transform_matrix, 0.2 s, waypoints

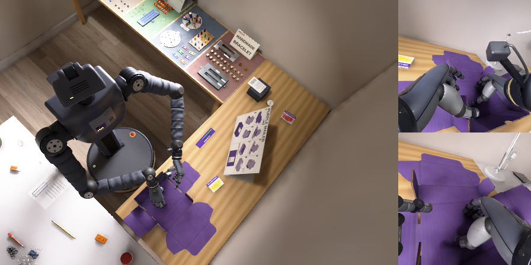R 530 -12 19, 18 17 -97, 81 -59 4, 61, tips 15 9 124, 21 84 125, 4 86 126, -12 86 122, -28 86 109. L 499 71 80, 11 -86 -49, -99 -6 -11, 56, tips 19 3 124, 15 -94 125, 6 -43 75, -10 -40 66, -21 -39 60. Base. Camera 702 -129 1683, -18 32 -93, 71 70 10
right matrix: 0.561 0.809 0.177 0.530 0.791 -0.587 0.174 -0.012 0.245 0.042 -0.969 0.019; gripper: 0.061; thumb: 0.015 0.009 0.124; index: 0.021 0.084 0.125; middle: 0.004 0.086 0.126; ring: -0.012 0.086 0.122; little: -0.028 0.086 0.109
left matrix: -0.062 -0.992 0.107 0.499 -0.500 -0.062 -0.864 0.071 0.864 -0.107 -0.492 0.080; gripper: 0.056; thumb: 0.019 0.003 0.124; index: 0.015 -0.094 0.125; middle: 0.006 -0.043 0.075; ring: -0.010 -0.040 0.066; little: -0.021 -0.039 0.060
base: 0.000 0.000 0.000

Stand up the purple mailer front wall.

right matrix: 0.572 0.807 0.146 0.529 0.783 -0.590 0.197 -0.014 0.245 0.001 -0.969 0.005; index: 0.021 0.085 0.125; ring: -0.013 0.086 0.123; little: -0.028 0.087 0.109
left matrix: -0.062 -0.992 0.109 0.507 -0.505 -0.063 -0.861 0.071 0.861 -0.109 -0.497 0.076; gripper: 0.038; thumb: 0.013 -0.006 0.125; ring: -0.010 -0.041 0.066
base: 0.000 0.000 -0.001
